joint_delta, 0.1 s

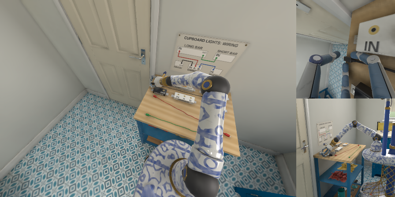R joints -3 55 33 87 57 7 81, 638 386 21, 39 66 -64, -33 -55 -76, 31, tips 0 -24 147, 19 12 146, -21 11 147. Torso joints 493. Base. Camera 8 179 659, 55 22 -80, 37 -93 0

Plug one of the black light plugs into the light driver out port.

R503505504498499499496496t500504500i499498501m504499500 B500500500
